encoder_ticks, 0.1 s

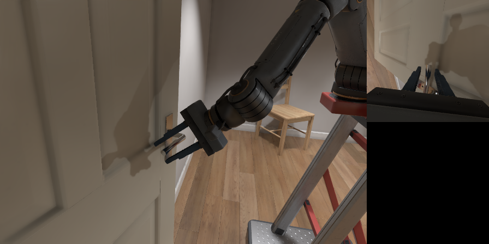R joints -52 48 84 -70 46 27, 648 490 1008, 75 -15 -64, 62 -17 76, 46. Torso joints 709. Camera 484 1087 1332, 18 -92 -36, -98 -21 4
1461,2599,3004,1247,2576,2353,46,709

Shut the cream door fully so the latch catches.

1463,2602,3002,1244,2575,2357,6,709
